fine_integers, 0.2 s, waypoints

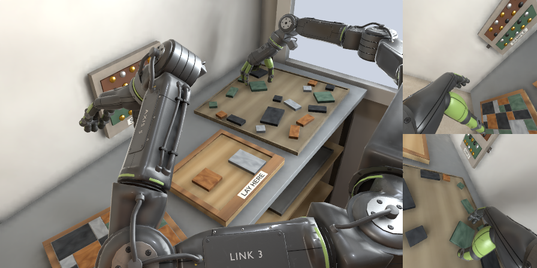R 586 -436 39, 0 1 -100, 75 66 1, 71, tips 15 4 125, 24 90 125, 6 90 126, -10 40 66, -22 39 59. L 513 258 275, 14 29 -95, -99 0 -15, 96, tips 15 12 123, 21 -106 124, 4 -106 125, -13 -107 122, -28 -104 102. Base. Camera 45 570 701, 50 -60 -63, -80 -60 -5
58583,-43623,3950,-12842,-28606,-164,7127,1479,357,12480,2409,9005,12534,637,8964,12577,-958,4000,6556,-2161,3919,5899,51315,25812,27452,-20214,19709,1515,9600,1505,1200,12308,2108,-10565,12424,399,-10618,12530,-1253,-10691,12154,-2813,-10436,10222,0,0,0

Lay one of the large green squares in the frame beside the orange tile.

58586,-43588,3736,-12841,-28610,-164,6995,1479,521,12481,2408,8765,12533,637,8705,12576,-959,4002,6547,-2145,3920,5904,51331,25798,27448,-20211,19710,1521,9600,1505,1200,12308,2108,-10565,12424,399,-10618,12530,-1253,-10691,12154,-2813,-10436,10222,8,15,2
